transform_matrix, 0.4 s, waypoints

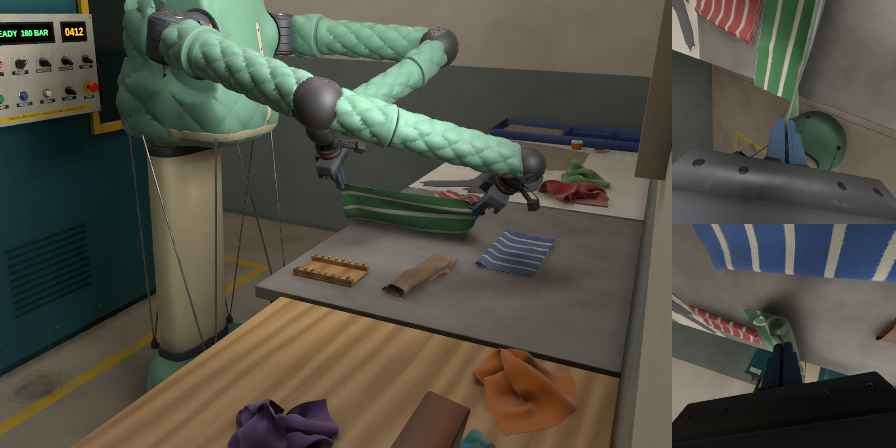R 878 -1 908, -61 36 -71, 6 -87 -49, 2. L 491 -39 925, -3 54 -84, 5 -84 -54, 2. Base. Camera 1350 -1549 1393, -47 82 -32, 86 51 2
right matrix: 0.792 0.058 -0.608 0.878 0.336 -0.872 0.356 -0.001 -0.509 -0.486 -0.710 0.908; gripper: 0.002
left matrix: 0.998 0.052 -0.032 0.491 0.061 -0.838 0.542 -0.039 0.001 -0.543 -0.840 0.925; gripper: 0.002
base: 0.000 0.000 0.000

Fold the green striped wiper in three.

right matrix: 0.796 0.052 -0.603 0.880 0.339 -0.863 0.374 -0.027 -0.501 -0.502 -0.705 0.885; gripper: 0.000
left matrix: 0.998 0.050 -0.035 0.494 0.061 -0.830 0.554 -0.068 -0.001 -0.556 -0.831 0.900; gripper: 0.000
